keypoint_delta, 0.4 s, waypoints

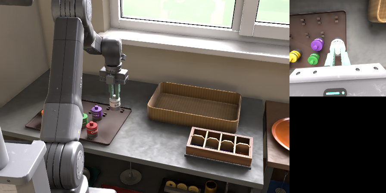R -126 721 1211, 0 100 0, 96 0 -29, 14. Base. Camera 858, 0 51 86, 100 0 0

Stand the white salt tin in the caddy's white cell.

R569462462514500495486500503 B500500500
